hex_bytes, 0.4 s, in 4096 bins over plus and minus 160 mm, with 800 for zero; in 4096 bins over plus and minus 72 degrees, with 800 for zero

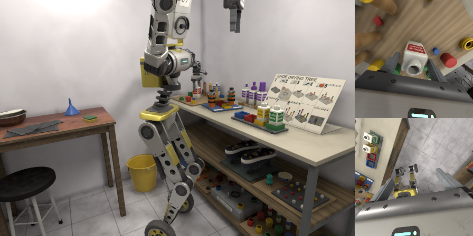R 228 -64 938, 0 100 0, -37 0 -93, 110. L 157 348 1991, 0 100 0, -54 0 -84, 72. Base. Camera 1231, -1 30 96, 100 4 0

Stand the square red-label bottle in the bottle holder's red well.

8008008008008008000008037FF801800800800912800800800
